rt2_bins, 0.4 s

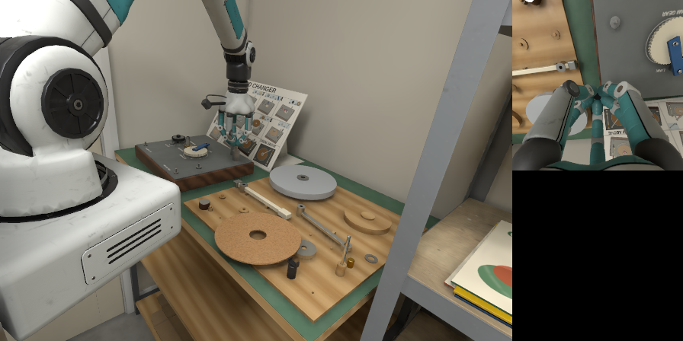R 647 124 137, 0 -1 -100, 99 14 0, 12, tips 0 -14 146, 13 -4 145, 8 11 145, -8 11 145, -13 -4 146. Base. Camera -91 -349 436, 81 43 -41, 50 -86 8

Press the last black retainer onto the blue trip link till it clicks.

0 127 203 123 128 128 120 255 128 128 128 128 128 128 128 128 128 127 128 129 128 128 128 128 128 128
